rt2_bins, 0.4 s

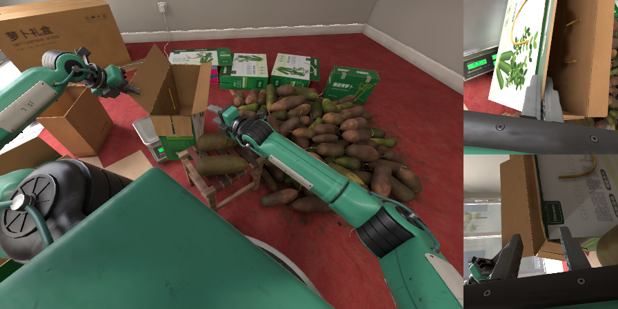R 489 428 419, 15 97 -19, 18 -22 -96, 46. L 363 694 468, 70 6 -71, 56 -67 48, 2. Camera 108 46 839, 50 40 -77, 62 -78 0

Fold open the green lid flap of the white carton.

0 128 128 129 128 128 128 148 128 128 128 128 128 128 255
